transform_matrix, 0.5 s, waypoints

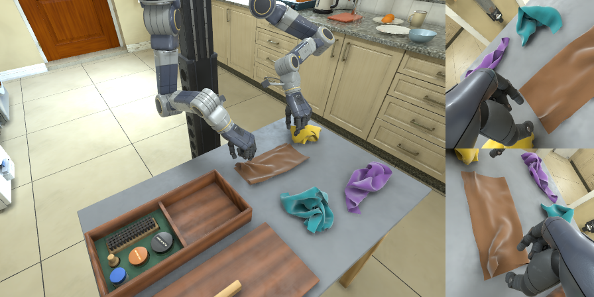R 443 -135 76, 0 0 -100, 69 73 0, 23, tips 15 20 124, 15 73 126, 6 44 74, -10 40 66, -21 39 60. L 437 104 88, 0 0 -100, -98 17 0, 17, tips 15 -24 124, 15 -69 126, 7 -43 74, -10 -40 66, -21 -39 59. Base. Camera 954 -519 654, -65 39 -65, 53 85 -3
right matrix: -0.728 0.685 0.000 0.443 0.685 0.728 -0.002 -0.135 -0.001 -0.002 -1.000 0.076; gripper: 0.023; thumb: 0.015 0.020 0.124; index: 0.015 0.073 0.126; middle: 0.006 0.044 0.074; ring: -0.010 0.040 0.066; little: -0.021 0.039 0.060
left matrix: -0.173 -0.985 -0.002 0.437 -0.985 0.173 -0.002 0.104 0.002 0.001 -1.000 0.088; gripper: 0.017; thumb: 0.015 -0.024 0.124; index: 0.015 -0.069 0.126; middle: 0.007 -0.043 0.074; ring: -0.010 -0.040 0.066; little: -0.021 -0.039 0.059
base: 0.000 0.000 0.000

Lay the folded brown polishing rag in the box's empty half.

right matrix: -0.985 0.172 0.001 0.469 0.172 0.985 0.006 -0.124 0.000 0.006 -1.000 0.065
left matrix: -0.173 -0.985 -0.002 0.437 -0.985 0.173 -0.002 0.104 0.002 0.002 -1.000 0.088; gripper: 0.018; thumb: 0.016 -0.024 0.125; little: -0.022 -0.040 0.059
